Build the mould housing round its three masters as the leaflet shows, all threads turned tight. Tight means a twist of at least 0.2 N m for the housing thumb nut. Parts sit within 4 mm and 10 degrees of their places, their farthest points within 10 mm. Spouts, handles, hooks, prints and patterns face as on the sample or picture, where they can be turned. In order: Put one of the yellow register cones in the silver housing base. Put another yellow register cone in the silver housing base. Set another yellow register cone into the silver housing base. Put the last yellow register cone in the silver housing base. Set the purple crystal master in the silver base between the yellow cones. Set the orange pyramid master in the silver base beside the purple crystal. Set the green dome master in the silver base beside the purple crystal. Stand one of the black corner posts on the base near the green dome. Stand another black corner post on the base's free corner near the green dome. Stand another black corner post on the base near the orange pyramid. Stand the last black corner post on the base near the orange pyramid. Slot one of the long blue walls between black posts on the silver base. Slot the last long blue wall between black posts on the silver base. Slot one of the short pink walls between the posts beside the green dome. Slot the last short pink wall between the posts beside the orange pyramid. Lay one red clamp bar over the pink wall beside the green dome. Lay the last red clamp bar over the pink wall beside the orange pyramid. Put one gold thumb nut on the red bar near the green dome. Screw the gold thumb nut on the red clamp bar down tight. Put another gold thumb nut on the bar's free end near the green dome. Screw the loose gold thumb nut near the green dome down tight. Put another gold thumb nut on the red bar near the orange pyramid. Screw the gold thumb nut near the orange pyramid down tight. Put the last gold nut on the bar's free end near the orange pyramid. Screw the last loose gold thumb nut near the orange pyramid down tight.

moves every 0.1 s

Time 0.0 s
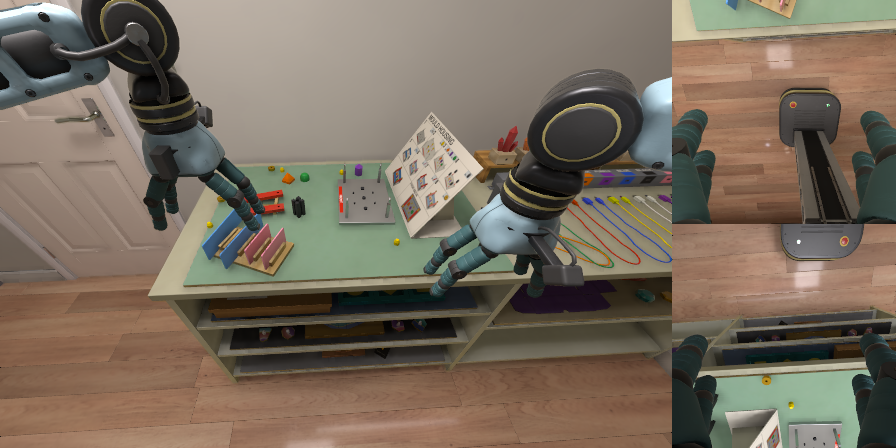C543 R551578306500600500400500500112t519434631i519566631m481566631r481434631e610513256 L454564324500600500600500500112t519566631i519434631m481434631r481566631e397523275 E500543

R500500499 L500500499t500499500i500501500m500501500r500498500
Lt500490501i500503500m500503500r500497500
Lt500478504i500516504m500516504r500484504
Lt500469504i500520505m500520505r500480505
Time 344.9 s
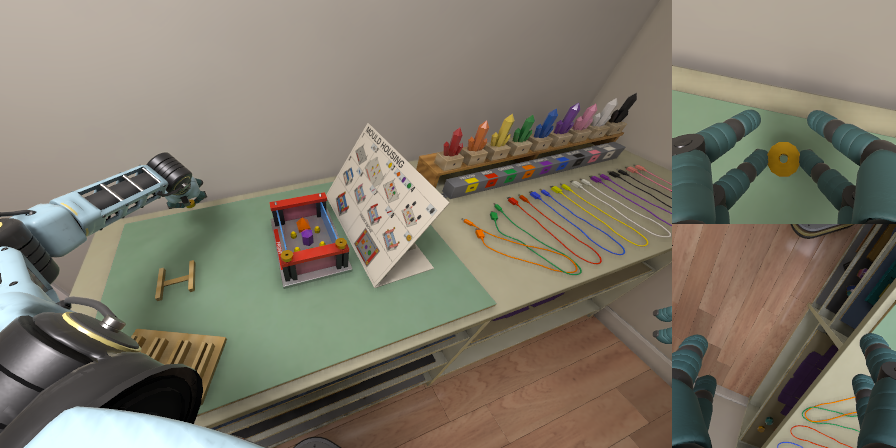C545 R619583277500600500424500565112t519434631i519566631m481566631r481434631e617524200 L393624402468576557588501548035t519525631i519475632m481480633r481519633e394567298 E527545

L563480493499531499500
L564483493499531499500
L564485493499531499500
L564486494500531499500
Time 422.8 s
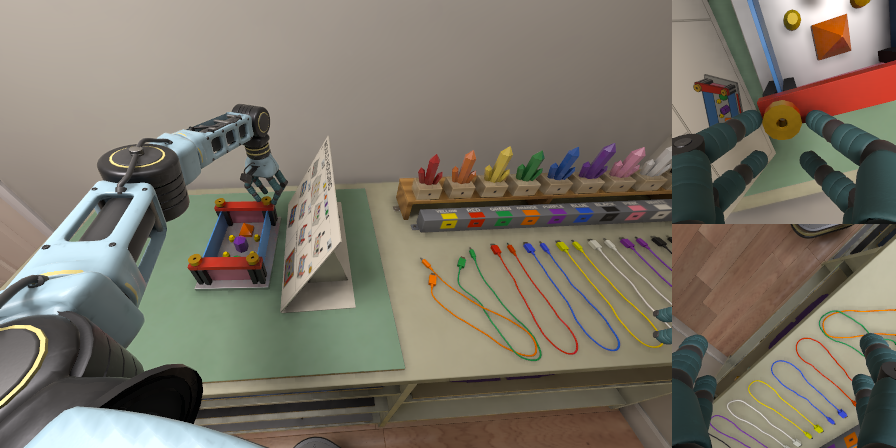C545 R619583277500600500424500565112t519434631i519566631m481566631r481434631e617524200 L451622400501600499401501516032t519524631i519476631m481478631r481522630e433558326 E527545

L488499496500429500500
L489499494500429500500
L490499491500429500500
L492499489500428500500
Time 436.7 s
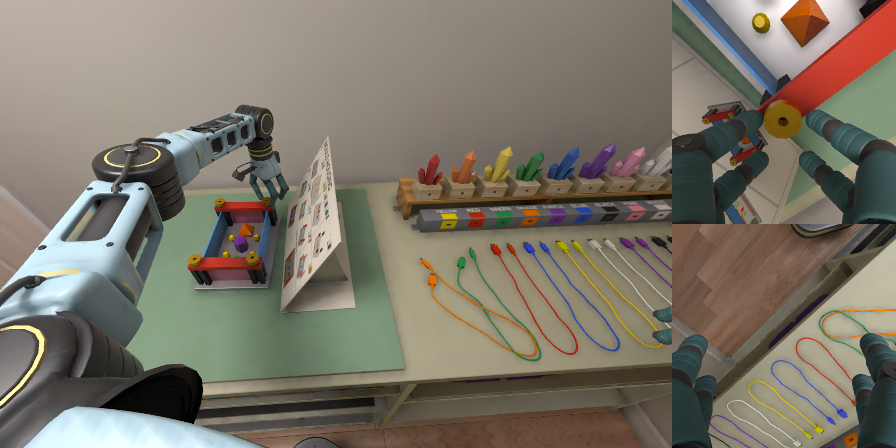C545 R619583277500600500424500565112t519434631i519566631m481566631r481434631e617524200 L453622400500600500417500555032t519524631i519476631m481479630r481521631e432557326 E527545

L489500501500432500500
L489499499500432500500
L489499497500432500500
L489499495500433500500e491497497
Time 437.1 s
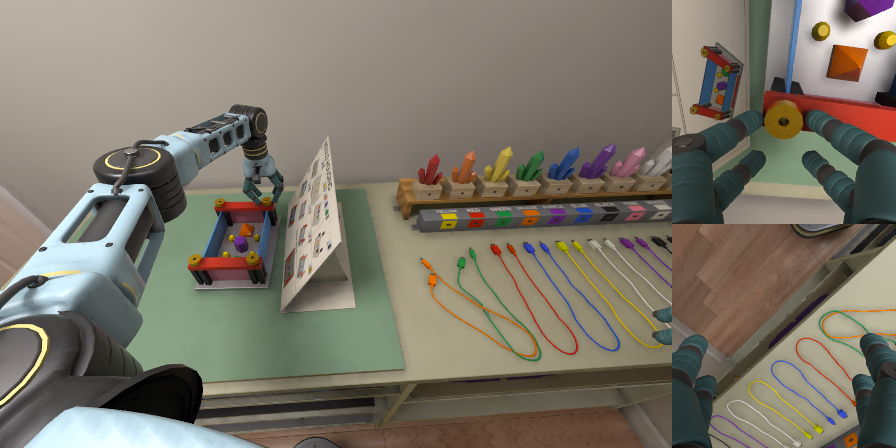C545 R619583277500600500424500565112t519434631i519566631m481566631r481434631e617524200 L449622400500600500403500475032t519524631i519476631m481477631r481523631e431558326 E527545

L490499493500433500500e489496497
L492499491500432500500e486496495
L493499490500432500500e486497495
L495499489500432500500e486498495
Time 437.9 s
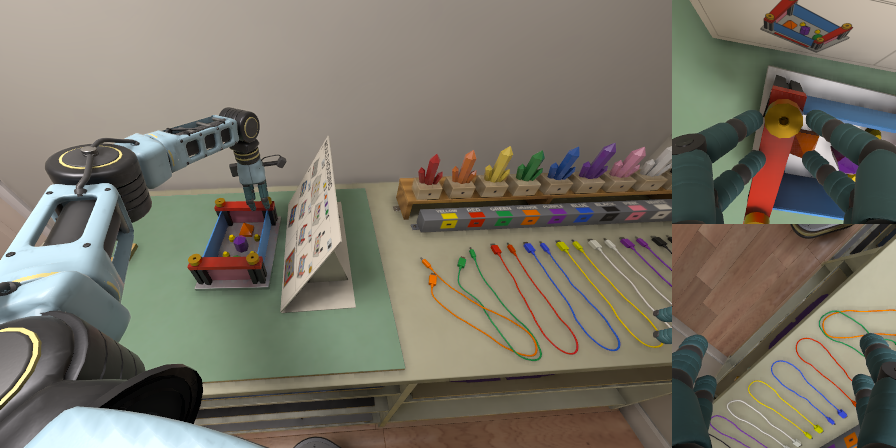C545 R619583277500600500424500565112t519434631i519566631m481566631r481434631e617524200 L446622394500600500535500406032t519524631i519476631m481477631r481523631e421555322 E527545

L506500490500433500500
L508500491500432500500
L509500493500432500500e500498500
L511499496500432500500e504497501
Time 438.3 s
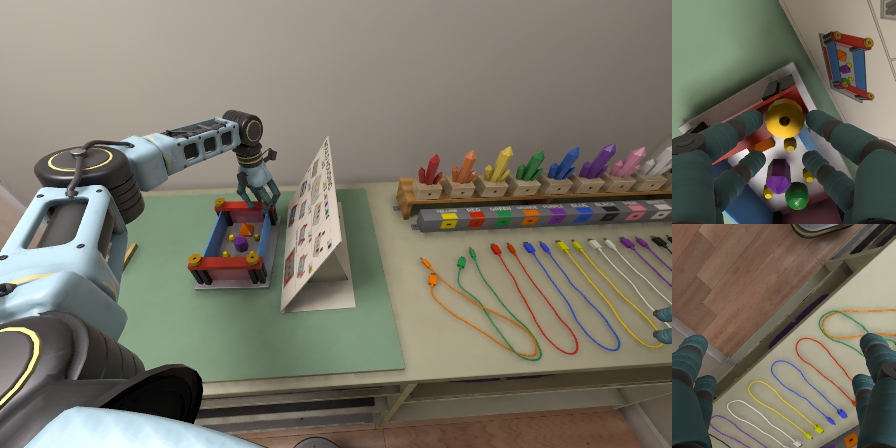C545 R619583277500600500424500565112t519434631i519566631m481566631r481434631e617524200 L448622391500600500593500463032t519524631i519476631m481477631r481523631e419555321 E527545

L511499498500433500500e506497502
L511499500500432500500e509499504
L510499502500432500500
L509499504501436500500
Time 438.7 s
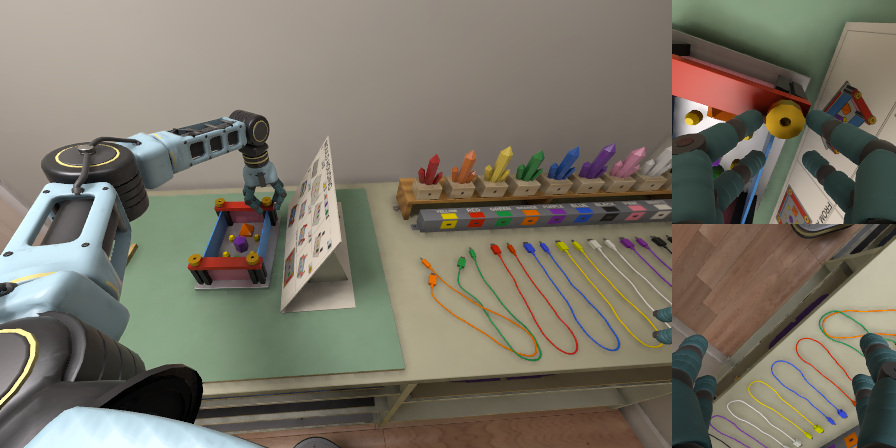C545 R619583277500600500424500565112t519434631i519566631m481566631r481434631e617524200 L452622391500600500590500544032t519524631i519476631m481477631r481523631e421555322 E527545

L506499503501456500500
L503499501500478500500
L501499499500493500500
hold
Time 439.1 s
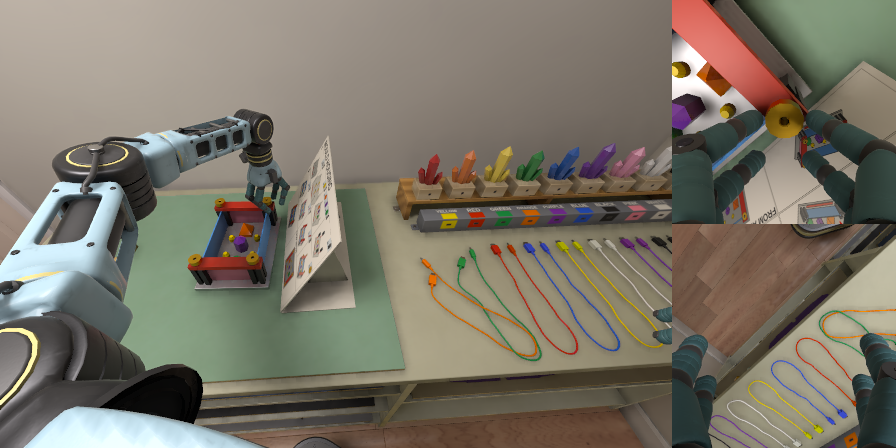C545 R619583277500600500424500565112t519434631i519566631m481566631r481434631e617524200 L454622392500600500566500575032t519524631i519476631m481477631r481523631e423555323 E527545

hold
hold
L499499499500501500500t500494500i500505500m500505500r500495500
L499499498500506500500
L497499496500524500500i500505500r500495500
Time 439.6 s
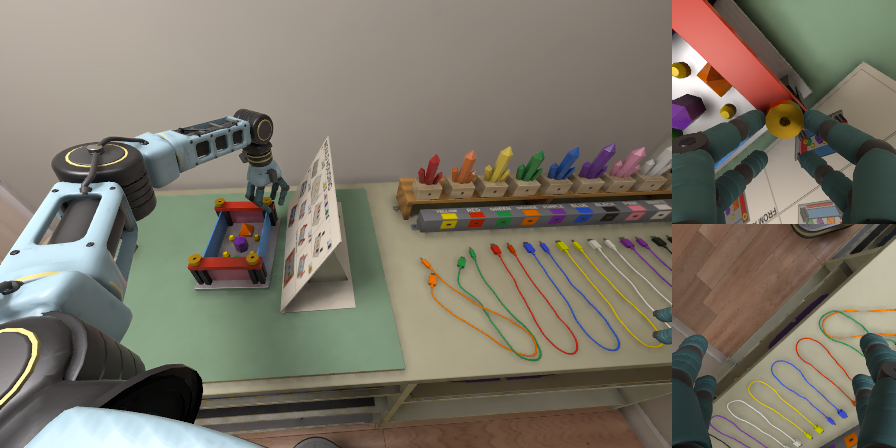C545 R619583277500600500424500565112t519434631i519566631m481566631r481434631e617524200 L454622392500600500567500574026t519521632i519479631m481480631r481520631e423555323 E527545

L493500494500545500500t500497499i500504499m500504499r500496499
L491500494500560500500t500493497i500511496m500509497r500491497e492499496
L489500495500565500500t499490496i500515494m500512495r500488495e493497497
L489499498500567500500i500513495
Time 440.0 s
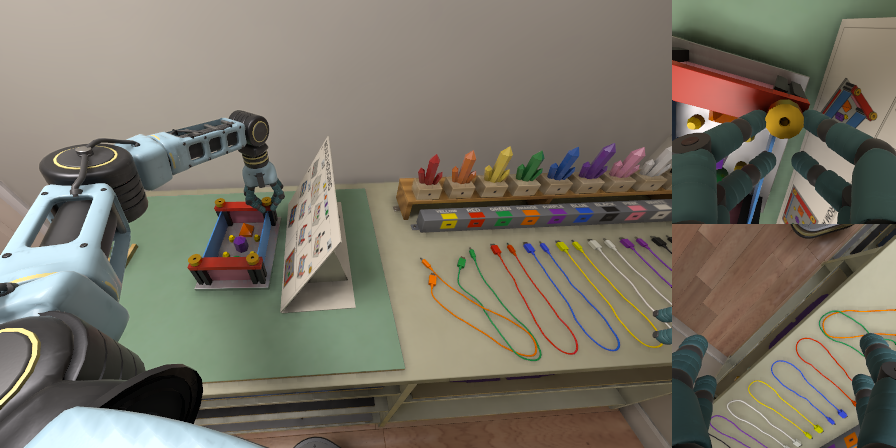C545 R619583277500600500424500565112t519434631i519566631m481566631r481434631e617524200 L451622391500600500598500520023t519520631i519481631m481488629r481512629e420555322 E527545

L488499500500568500500i500514495
L489499502500568500500
L490499504500568500500t500491497m500501500r500499500
L491499506500568500500i500513495
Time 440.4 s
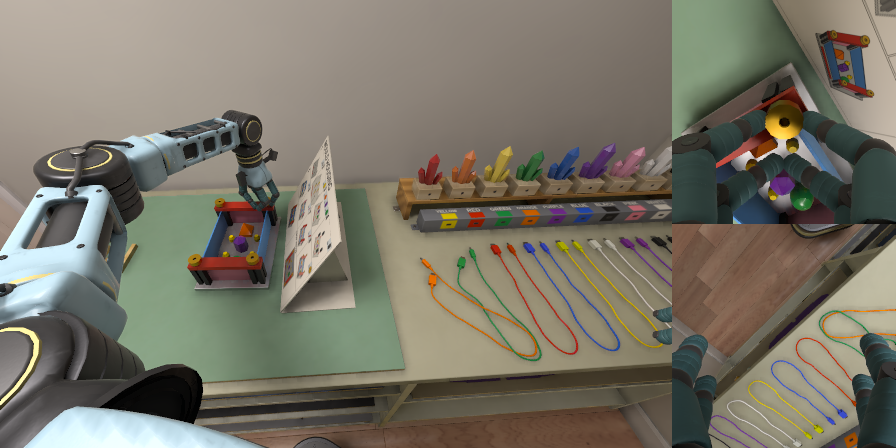C545 R619583277500600500424500565112t519434631i519566631m481566631r481434631e617524200 L447622392500600500580500440023t518519631i519481631m481493626r481507626e419556321 E527545

L493499507500568500500e508500503
L495499508500568500500e513500507
L497499509500568500500t500492497i500512496m500499500r500501500e516500508
L500499510500568500500
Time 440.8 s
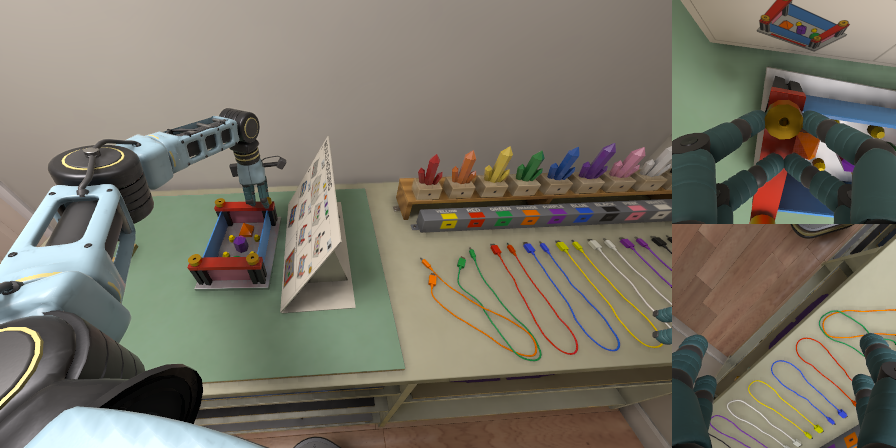C545 R619583277500600500424500565112t519434631i519566631m481566631r481434631e617524200 L446622395500600500509500400023t519519631i519480631m481492627r481508627e422556323 E527545

L502499510501568500500
L504499509501568500500i500514495m500501499r500499499
L506499507501568500500t500491497m500502499r500498499
L508499506500568500500
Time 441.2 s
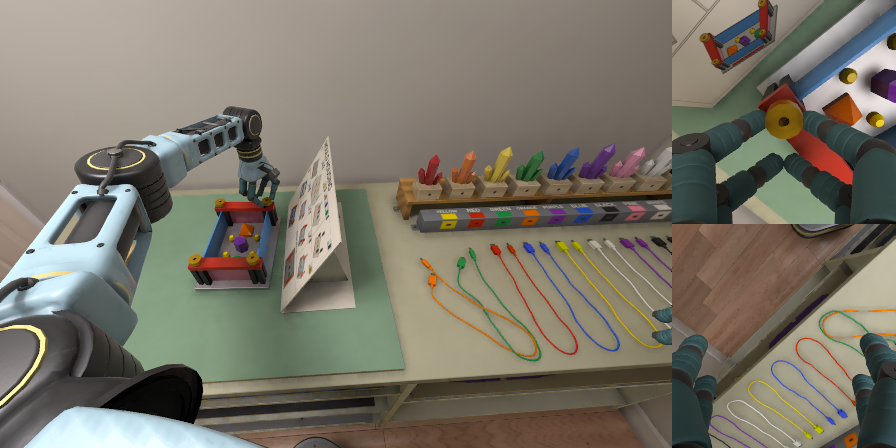C545 R619583277500600500424500565112t519434631i519566631m481566631r481434631e617524200 L446623399500600500440500420023t519519630i519481631m481492626r481508626e428558325 E527545

L509499504500568500500i499515495
L510499502500568500500e516500505
L510498500501568500500e510498504
L510498498501568500500
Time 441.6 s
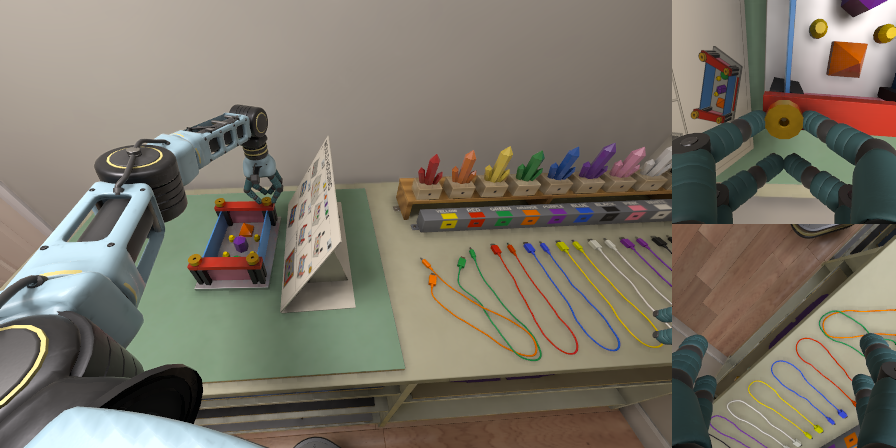C545 R619583277500600500424500565112t519434631i519566631m481566631r481434631e617524200 L450622400501600500400501501023t519519630i519480631m481493626r481507626e432558326 E527545

L510498495501568500500
L509499493500567500500
L508499491500567501500
L506499490500568501500e493497497
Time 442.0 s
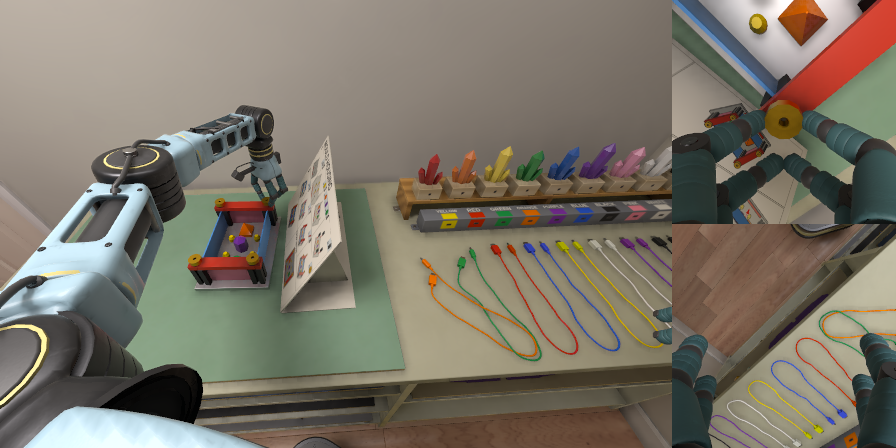C545 R619583277500600500424500565112t519434631i519566631m481566631r481434631e617524200 L454622399500600500433500575023t519519630i519480631m481493626r481507626e431558326 E527545

L504498489500568500500
L502499488500568500500
L500499488500564500500
L499498491500545500500
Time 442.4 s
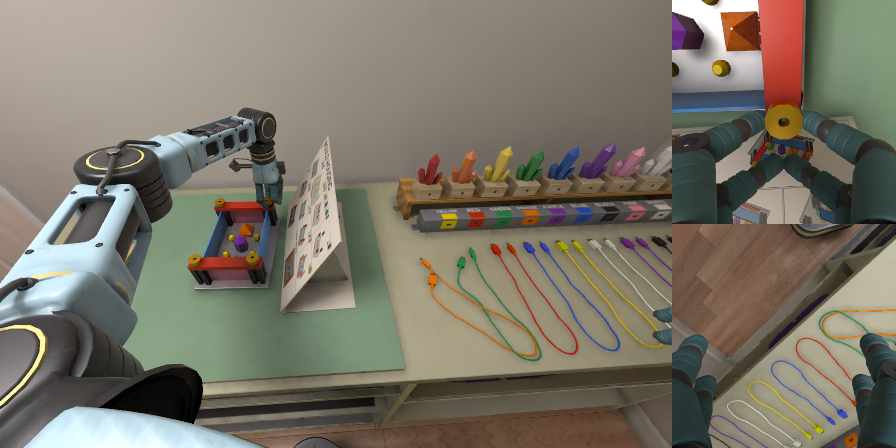C545 R619583277500600500424500565112t519434631i519566631m481566631r481434631e617524200 L455623396500600500501500600023t519519630i519480631m481493626r481507626e426557324 E527545

hold
hold
hold
hold
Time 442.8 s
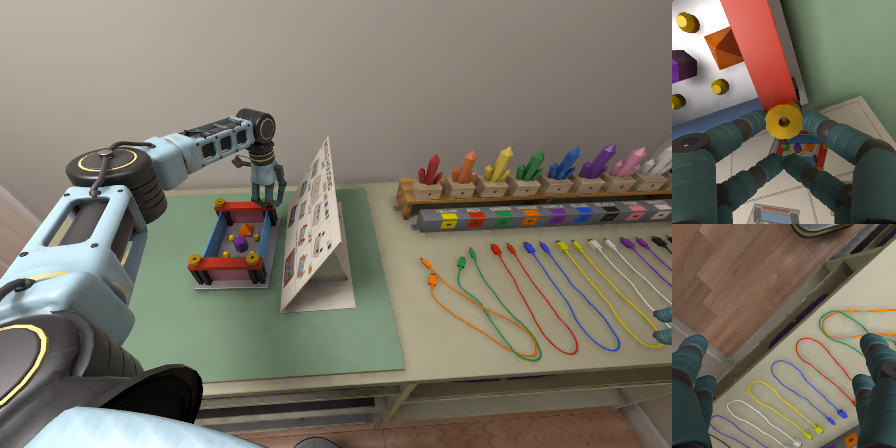C545 R619583277500600500424500565112t519434631i519566631m481566631r481434631e617524200 L455622394500600500529500596023t519519630i519481631m481493626r481507626e425557324 E527545

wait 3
L499498498
hold
hold
Lt500493498i499511496m500501500
L500497499500495500500t500498499i500504499r500499500
L500497502500476500500t500501500i500499500m500499500r500501500
L500498506500455500500t500503500i500497500m500497500r500503500e513498505
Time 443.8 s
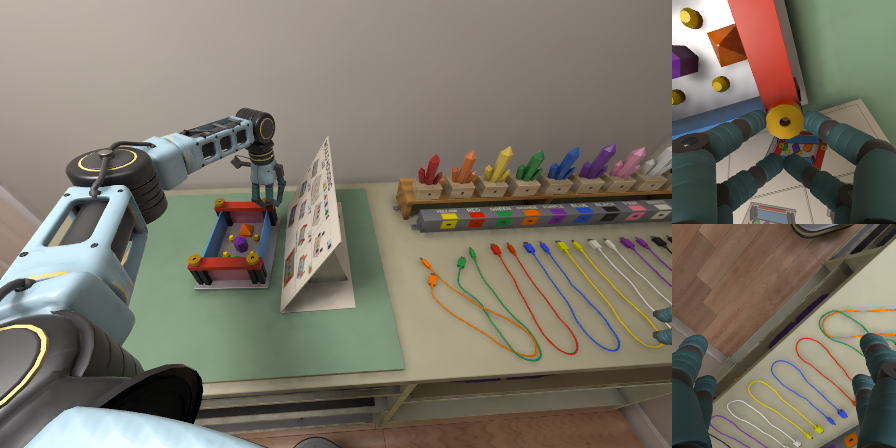C545 R619583277500600500424500565112t519434631i519566631m481566631r481434631e617524200 L455622394500600500525500597024t519521631i519480631m481493626r481507626e425558324 E527545

L499498509501440500500i500497500m500496500r500504500
L498498509501435500500
L496499508500433500500t500499500
L494500507500432500500t500499500m500494502r500507502
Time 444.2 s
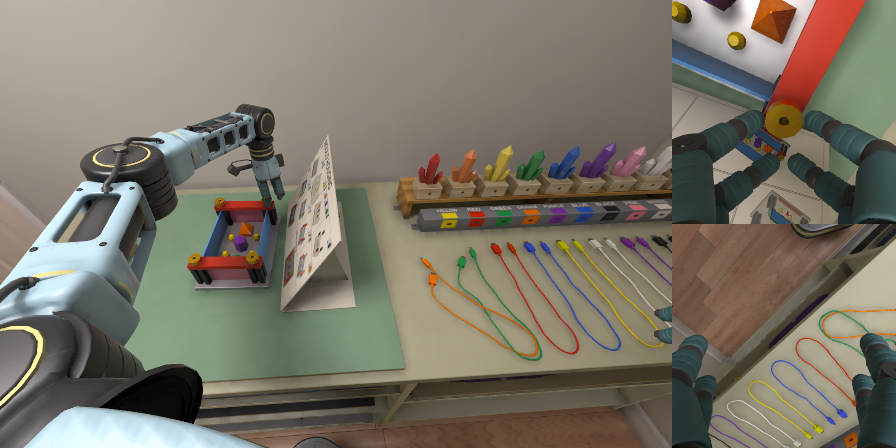C545 R619583277500600500424500565112t519434631i519566631m481566631r481434631e617524200 L454621398501600500447500585030t519523631i519477631m481489626r481511626e429557325 E527545

L491500506500432500500t500501500m500491503r500509503
L490499504500433500500t500501500i500499500m500490503r500510503e507499501
L489499502500433500500m500492503r500507503e504498500
L489499500500432500500r500505502e501497500
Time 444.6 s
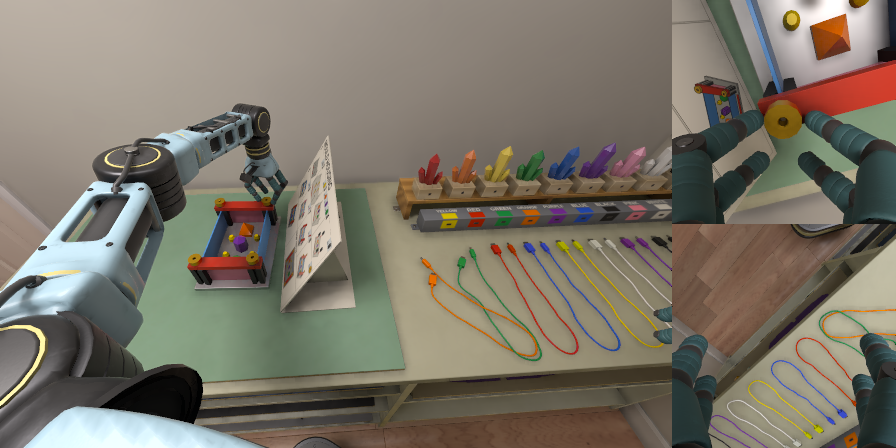C545 R619583277500600500424500565112t519434631i519566631m481566631r481434631e617524200 L451622400500600500404500527030t519523631i519477631m481481629r481520629e432557326 E527545

L489499497500432500500
L489499495500432500500
L490499493500432500500m500499500
L492499491500432500500
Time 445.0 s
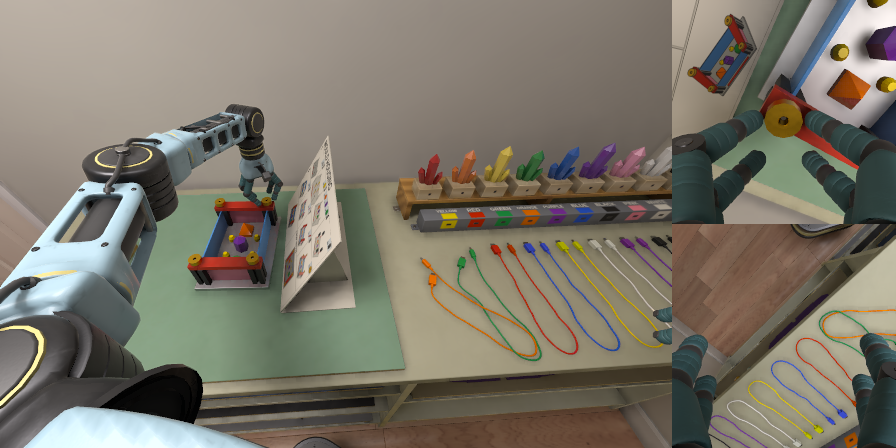C545 R619583277500600500424500565112t519434631i519566631m481566631r481434631e617524200 L448622399500600500415500447031t519523631i519476631m481477631r481523631e428557325 E527545

L494499490500433500500
L495499488500433500500e485496494
L497499488500432500500e487495494
L500499487500432500500e488495495
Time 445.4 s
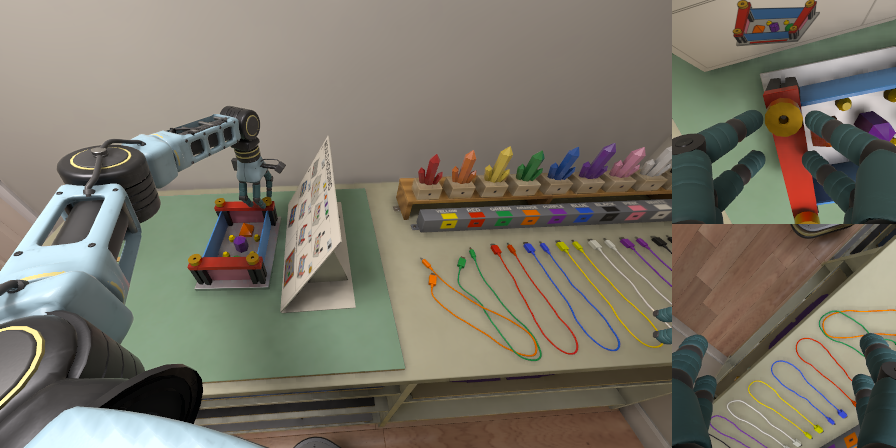C545 R619583277500600500424500565112t519434631i519566631m481566631r481434631e617524200 L445622396500600500493500400031t519523631i519476631m481477631r481523631e423556323 E527545

L502500488500432499500e490497496
L505500489500432499500
L506499490500432500500
L508499491500432500500
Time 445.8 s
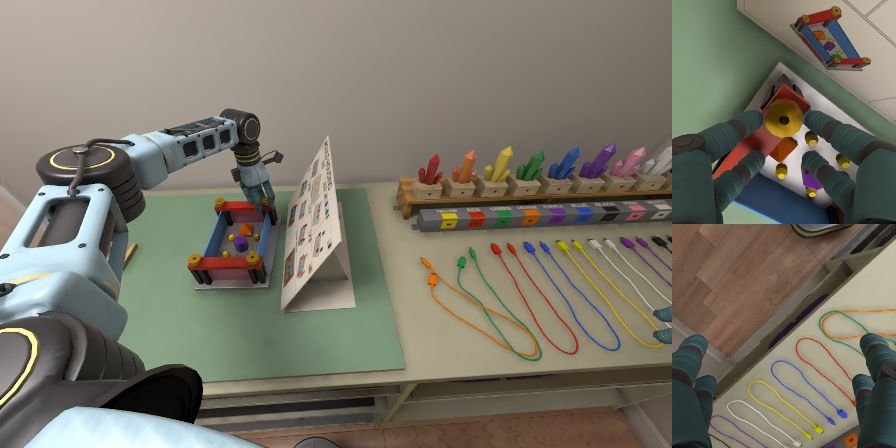C545 R619583277500600500424500565112t519434631i519566631m481566631r481434631e617524200 L447622392500600500570500428031t519523631i519476631m481477631r481523631e419555321 E527545

L509499493500432500500
L510499495500432500500e503498502
L511499498500433500500e506497502
L511499500500433500500e509498504
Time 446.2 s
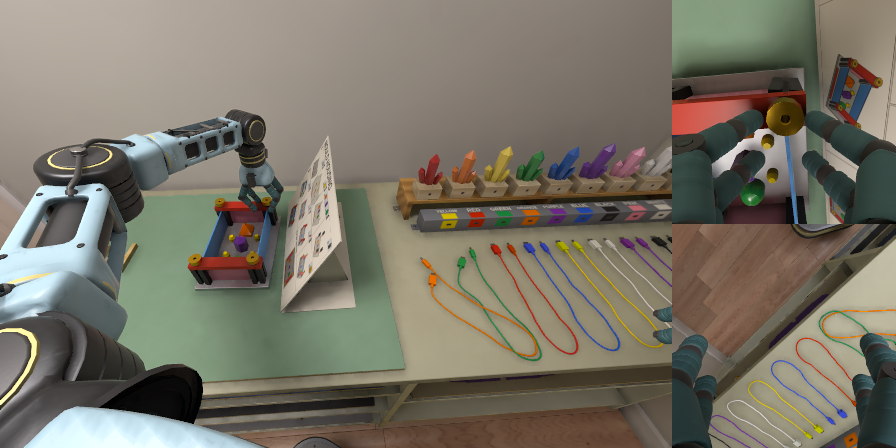C545 R619583277500600500424500565112t519434631i519566631m481566631r481434631e617524200 L450622391500600500600500493031t519523631i519476631m481477631r481523631e419555321 E527545

L510499503501432500500e510500504
L509499504500436500500e512500505
L506499503500455500500
hold
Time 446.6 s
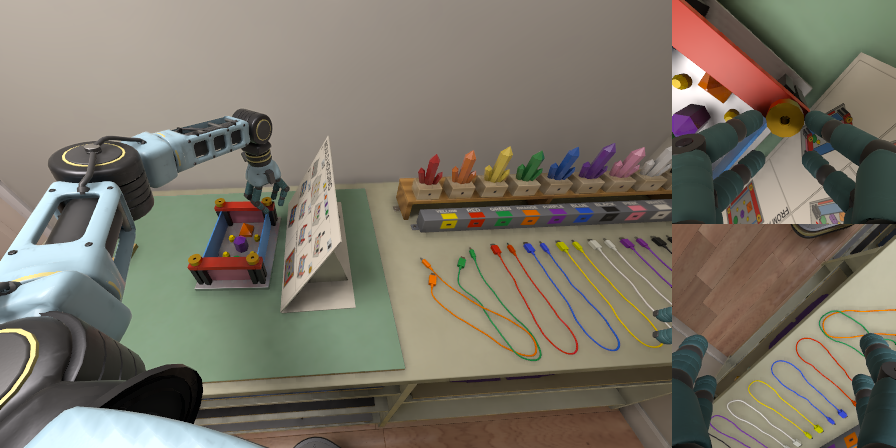C545 R619583277500600500424500565112t519434631i519566631m481566631r481434631e617524200 L454622392500600500570500571031t519523631i519476631m481477631r481523631e422555323 E527545

hold
L499499499501499500500
hold
hold
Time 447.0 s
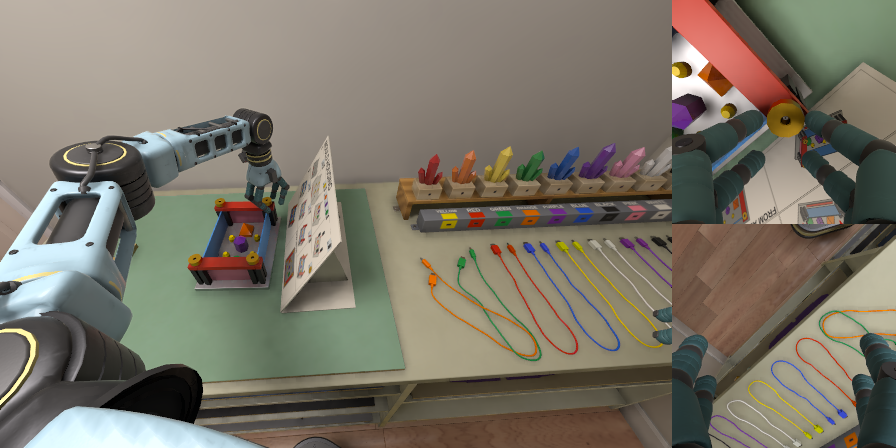C545 R619583277500600500424500565112t519434631i519566631m481566631r481434631e617524200 L454622392500600500566500575031t519523631i519476631m481477631r481523631e422555323 E527545

L500500499500501500500t500496500i500505500m500504500r500495500
L500500498500506500500
L497500496500524500500t500496500i500505500m500504500
L494500494500544500500t500499499i500503499r500498499
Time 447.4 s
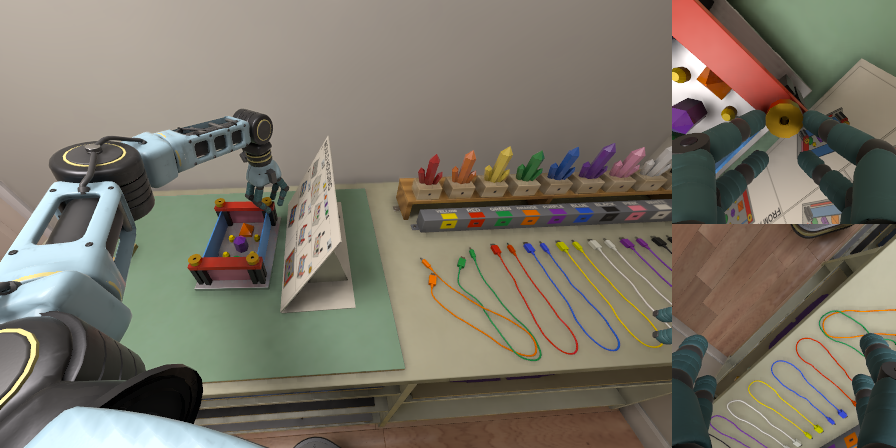C545 R619583277500600500424500565112t519434631i519566631m481566631r481434631e617524200 L453622392500600500573500568025t519521631i519479631m481480631r481519631e422555323 E527545

L491500494500559500500t500495498i500509497m500507497r500493497
L489500495500565500500t500491497i500515494m500513495r500487495
L489499497500568500500t500490497i500515494m500513495r500487495e495500498
L489499500500568500500t500489497i500515495m500510497e498499499
